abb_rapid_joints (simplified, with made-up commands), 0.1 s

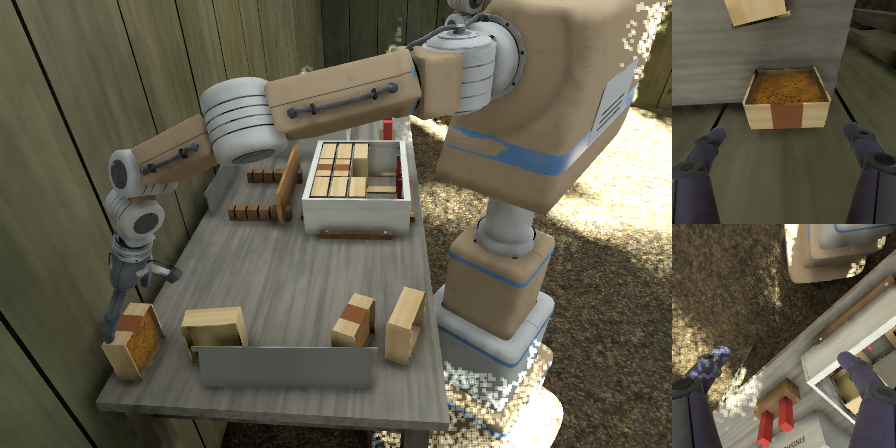R joints 106 48 -115 118 -74 4 78, 339 -312 237, 0 0 -100, 16 99 0, 111, tips 0 -64 146, 0 64 146. L joints 87 64 -125 52 -39 9 36, 423 687 150, 29 21 -93, -60 80 0, 121, tips 0 69 146, 0 -68 147. Torso joints 634. Base. Camera -261 826 728, 57 -58 -58, -74 -67 -4
T_ROB_R: MoveAbsJ [106.4,47.6,-114.8,117.9,-73.6,3.6,77.9], v10, fine, tool0;
T_ROB_R: g_MoveTo 111.5;
T_ROB_R: Set_thumb [0.0,-64.1,146.5];
T_ROB_R: Set_index [0.0,64.0,146.3];
T_ROB_L: MoveAbsJ [87.0,63.8,-125.0,52.3,-39.1,8.9,36.5], v10, fine, tool0;
T_ROB_L: g_MoveTo 120.6;
T_ROB_L: Set_thumb [0.0,68.9,146.2];
T_ROB_L: Set_index [0.0,-68.3,147.1];
Set_torso [633.9];
Set_base [0.0,0.0,0.0];

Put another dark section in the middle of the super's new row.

T_ROB_R: g_MoveTo 111.1;
T_ROB_R: Set_thumb [0.0,-64.0,146.5];
T_ROB_R: Set_index [0.0,63.7,146.3];
T_ROB_L: MoveAbsJ [83.3,62.5,-124.7,49.0,-35.8,10.7,36.5], v150, fine, tool0;
T_ROB_L: g_MoveTo 120.4;
Set_base [0.0,0.1,0.0];
